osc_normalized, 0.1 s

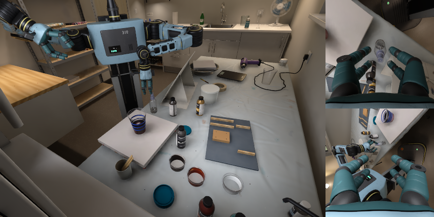R 297 -259 444, 12 69 -71, -12 -70 -70, 48, tips 18 -32 131, 19 32 131, -19 32 131, -19 -32 131. L 305 86 164, 0 0 -100, -94 34 0, 36, tips 19 26 131, 19 -26 131, -19 -25 131, -19 26 131. Base. Camera 1125 -91 602, -78 25 -57, 34 94 -6

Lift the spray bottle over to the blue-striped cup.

[0.000, 0.000, 0.000, 0.000, 0.000, 0.000, 0.14, 0.000, 0.000, 0.000, 0.000, 0.000, 0.000, 0.000, 0.000, 0.000, 0.000, 0.000, 0.000, 0.000, 0.000, 0.000, 0.000, 0.000, 0.000, 0.35, 0.000, 0.000, 0.000, 0.000, 0.000, 0.000, 0.000, 0.000, 0.000, 0.000, 0.000, 0.000, 0.000, 0.000, 0.000]
